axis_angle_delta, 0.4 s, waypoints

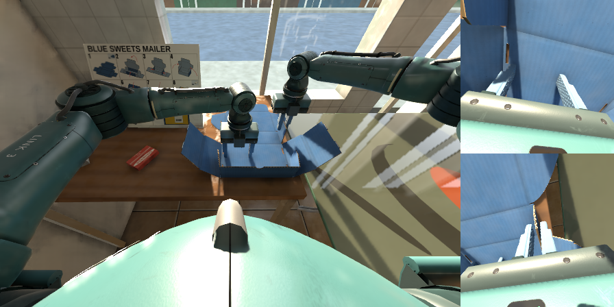R 561 -196 55, 1 0 -100, 0 -100 0, 13. L 461 -27 15, 0 0 -100, -1 -100 0, 74. Base. Head 0 49. Camera 106 0 420, 66 0 -75, 0 -100 0

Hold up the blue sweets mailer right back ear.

right position: 0.2 0.0 -0.1; rotation: -0.95 -0.23 -0.21 0.1; gripper: 0.9
left position: 0.0 0.0 -1.2; rotation: 0.38 0.84 -0.39 0.4; gripper: 7.4
base: 0.0 0.0 0.0
